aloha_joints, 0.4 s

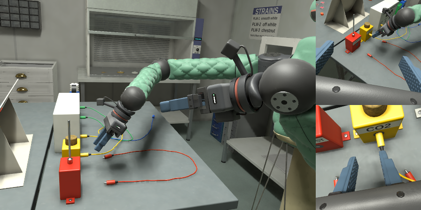R joints 78 57 -84 104 -132 73 71, 882 -376 101, 55 -18 -81, -31 -95 0, 36. L joints 53 19 -22 98 -96 79 -32, 860 25 363, 20 -91 -37, -98 -19 -7, 110. Torso joints 666. Camera 1222 410 512, -58 -76 -28, -81 58 7
[0.929, 0.327, -0.382, 1.708, -1.667, 1.371, -0.558, 1.00, 1.354, 0.991, -1.470, 1.815, -2.298, 1.281, 1.243, 0.33, 0.666]

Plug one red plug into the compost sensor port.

[0.934, 0.326, -0.383, 1.706, -1.668, 1.372, -0.555, 1.00, 1.351, 0.908, -1.494, 1.888, -2.413, 1.367, 1.403, 0.33, 0.663]
